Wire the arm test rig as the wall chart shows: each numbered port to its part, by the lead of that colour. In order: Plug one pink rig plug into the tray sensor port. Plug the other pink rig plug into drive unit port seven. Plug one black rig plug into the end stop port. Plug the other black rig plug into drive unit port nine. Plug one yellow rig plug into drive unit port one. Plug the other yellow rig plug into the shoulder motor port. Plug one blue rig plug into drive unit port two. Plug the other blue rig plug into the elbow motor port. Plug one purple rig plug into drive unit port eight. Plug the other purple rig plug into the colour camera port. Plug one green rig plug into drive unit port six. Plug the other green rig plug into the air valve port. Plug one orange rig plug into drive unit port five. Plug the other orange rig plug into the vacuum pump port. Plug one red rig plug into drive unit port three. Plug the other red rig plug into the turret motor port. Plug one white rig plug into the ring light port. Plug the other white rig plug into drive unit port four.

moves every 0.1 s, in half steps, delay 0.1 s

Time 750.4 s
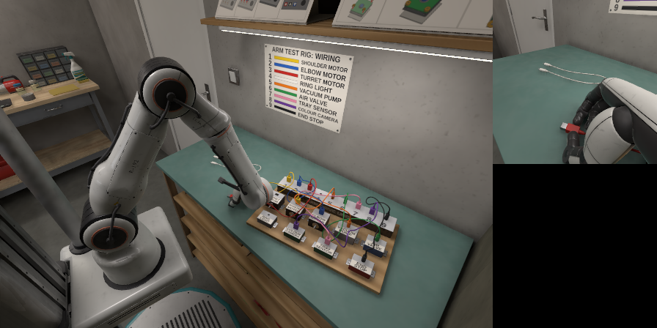C537 R472679434451585520532496595002t525549655i526584657m509562606r486557594l470555585e456536370

Rt502515493i503485492m500499495l501501496
Rt501510496i501490495m500500495r500500496
Rt501509496i501491496m500500495r500500496l501501496
Rm500500495r500500496
Rm500500496r500501496l500501497
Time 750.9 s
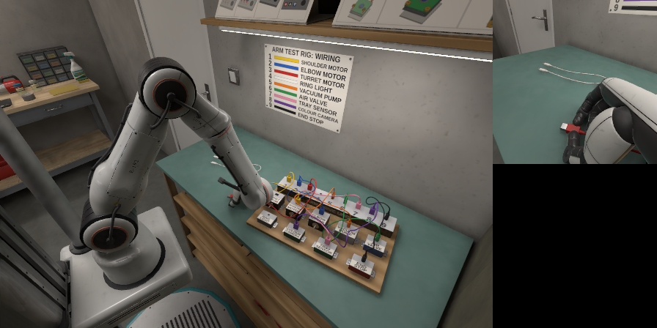C537 R472680434451585520532496595000t524550654i526582656m509562598r486557588l470557579e457536370

Rm500500496r500501496l500501497
Rm500500496r500501496l500501497
R501492497m500500496r499501496l500501497
R504484498
R508478498m500501497r499501497l500501497
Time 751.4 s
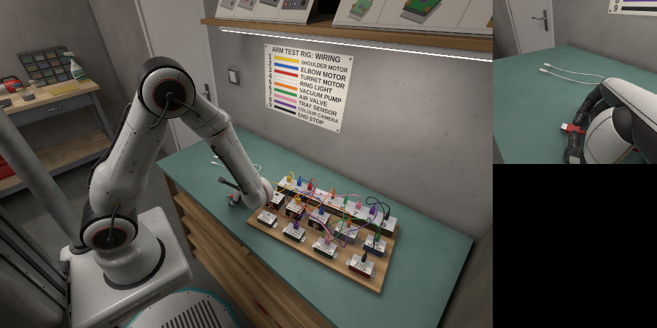C537 R473679433451585520532496595000t524550654i526582656m509562592r486558582l469559574e456536369

R511474499
R512470498m500502498r500502498
R511470499
R505482497
R501494497
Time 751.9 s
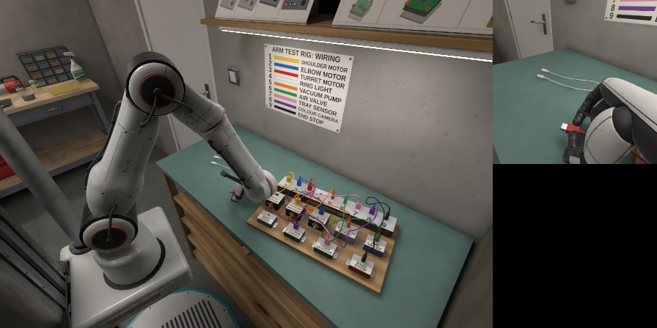C537 R476672433451585520532496595001t524550654i526582656m509564589r486560579l469559572e452533367

hold
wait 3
R498500501
hold
hold
hold
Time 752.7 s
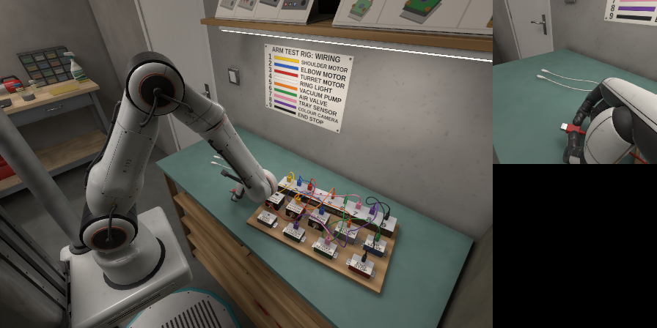C537 R476672434451585520532496595001t524550654i526582656m509564589r486560579l469559572e452533367

R505480497500504500500
R512458496500510500500
R518440495498514501500t502510496i502490496r500501500
R522426495496518500500t502512495i502488494
R529406496495520498500t502515494i503486493
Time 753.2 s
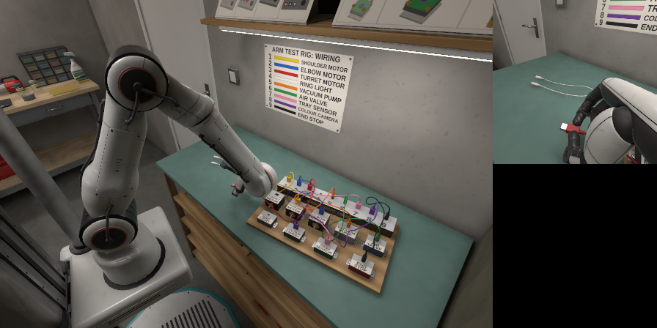C537 R479662433452585523540497592001t524550654i526582656m509564589r486560579l469559572e446529364

R533392494494522497500t502517492i503484491
R535386493489528492500t503519491i504482490
R533386494486530487500t503520490i504480489
R526402498484530486500
R522422500484530486500
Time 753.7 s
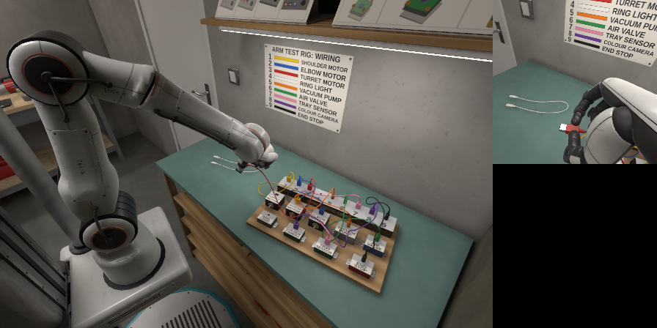C537 R489634432466590526562501578001t523551654i526582657m509564589r486561579l469559572e419520353

R521436498484532486500i504480488
R523442497486532487500
R525452496490532489500
R529460494492532493500
R529462494493532495500
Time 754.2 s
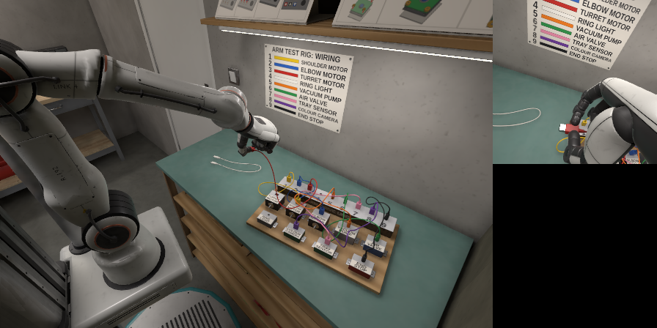C537 R497618431483596523583501555000t524551654i530581657m509564589r486561579l469559572e401519345

R535468493494534497500
R545474490494538497500
R553476488496542497500t504520490
R556482487497544499500
R563488483497548499500
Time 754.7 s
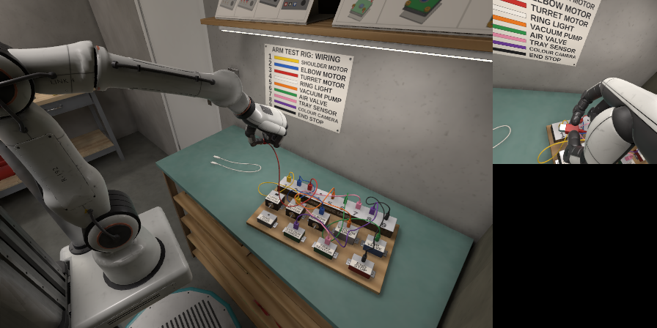C537 R509610429494597525598501522000t524551654i531581657m509564589r486561579l469559572e400519343

R569492482496552497500
R569496482496558497500
R564500485497562499500
R551504489497564499500t505520489
R534508491495564498500
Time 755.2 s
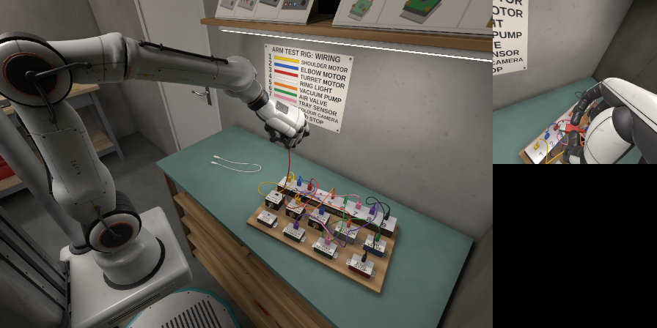C537 R527608425507597525595502469000t524551654i531581657m509564589r486561579l469559572e411519351

R516514496495564498500
R502522499496564500500
R492532502496564502500
R486536503496562502500
R484538504497562504500
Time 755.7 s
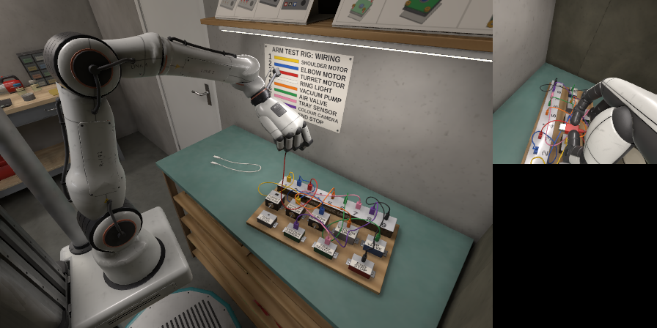C537 R530613424520597515560501420000t525551654i531581657m509564589r486561579l469559572e424522365

R486536503498562505500
R488534502497564508500
R488532502498562514500
R488536502499558525500t505520489i499480487
R489544501502554535500
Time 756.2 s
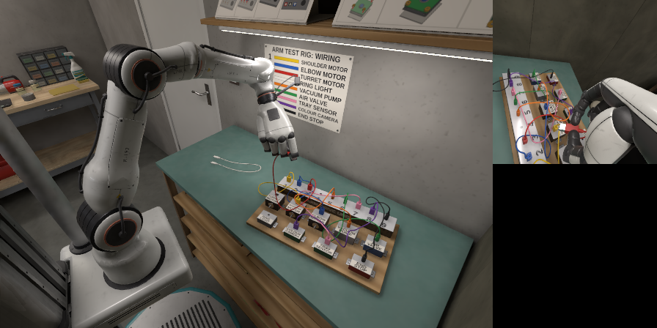C537 R527622424519598502504502400000t525551654i531581657m509564589r486561579l469559572e438531381

R487554500508550541500
R485558497511546544500
R484558495515544542500
R486556494516546539500t506520490i501480488
R485548492518552534500
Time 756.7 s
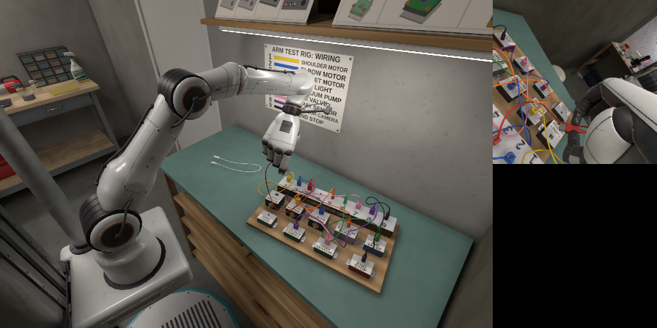C537 R522636424485598509457502410000t525551654i529581657m509564589r486561579l469559572e459547389

R487536493517556525500
R489522492513560516500t504521489i504482490
R492512493510562511500
R493506495507562505500
R493500495506562503500t503520489i498480487
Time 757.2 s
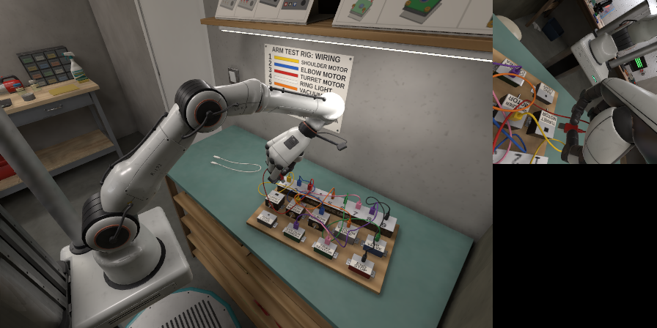C537 R519643423481593530416500446000t527551655i533581657m509564589r486561579l469559572e469552381

R493500495508564503500
R493500495514562502500
R493498495521562501500t504521489i502481489
R494498492529558499500
R493500490537552494500
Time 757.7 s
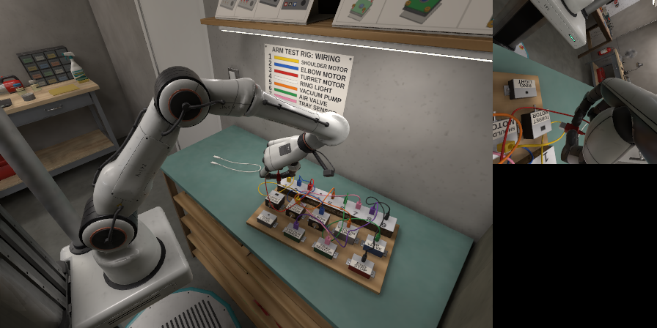C537 R518644424502589546400502502000t528551654i530581657m509564589r486561579l469559572e463541369

R491502491543548491500i498480487
R491504491545544488500
R492508493543542487500
R492514493536536486500i504482490
R493524495528530488500
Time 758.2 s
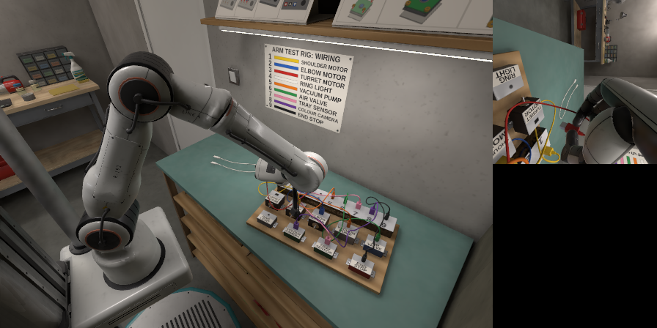C537 R518644424534566567410501544001t528550655i526581656m509564589r486561579l469559572e452531356

R495540496516520492500
R496550497509510495500i501481488
R499542498
R497530499
Ri497480487
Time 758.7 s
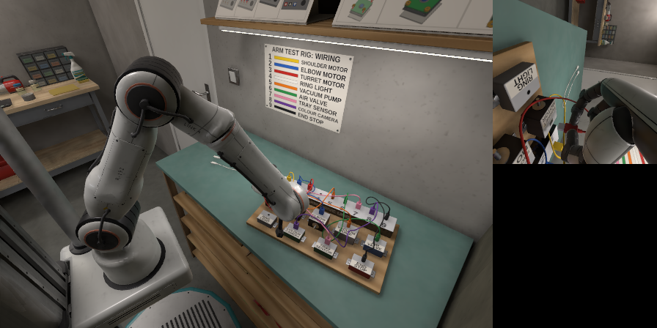C537 R518654423545556570416499555000t528551655i533581657m509564589r486561579l469559572e455532354

Rt503516492i496484490m500501499r499501499
Rt503512495i496488493l500501499
Rt502509496i498491495
R499500498i500492495
Rt497511495i501490495m500499501l501499501
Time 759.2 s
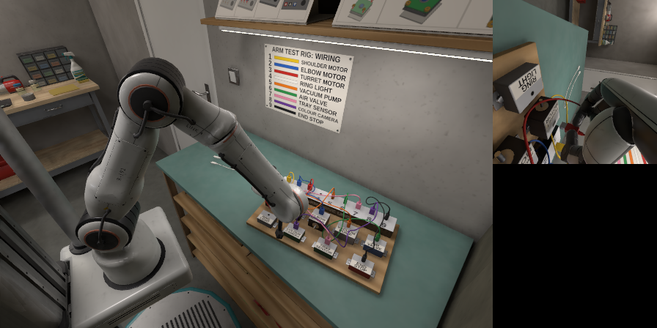C537 R518655423545556569416499555001t528550655i526581657m509565588r485561579l468560571e456533355

Rt498511495
R499500498
R498504496
R498508496502500499500
R498508496
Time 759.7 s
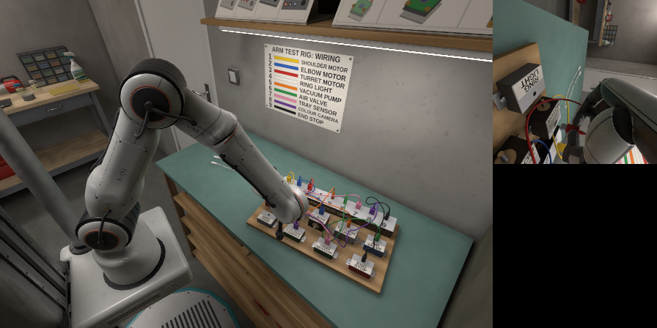C537 R518656423545556569416500555001t525551655i526582657m509564589r485561579l469559572e456533354

R498506496502502499500
R498506496
R498506496
R499506498
R499504498
